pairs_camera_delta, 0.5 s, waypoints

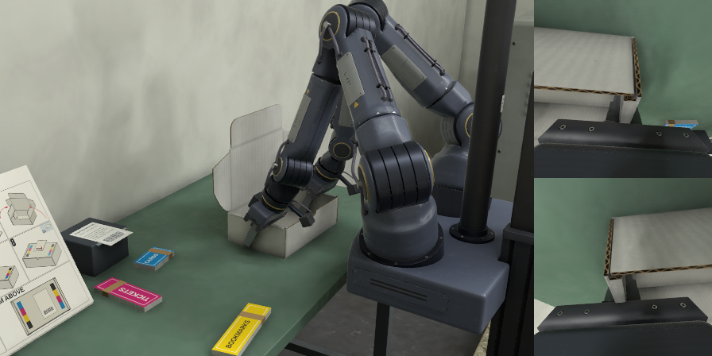R 100 80 1770, -39 74 55, -56 28 -78, 10. L -36 144 1583, -41 72 56, -56 28 -78, 9. Base. Camera 1483, 1 -94 -34

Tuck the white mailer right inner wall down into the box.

R: position x=+2 y=-19 z=-11 rotation rx=+1.2 ry=-0.8 rz=+1.9 grip=+40 | L: position x=+4 y=-16 z=-11 rotation rx=+0.2 ry=-0.2 rz=+0.5 grip=+51 | base forward=+0 left=+0 turn_left=+0.0
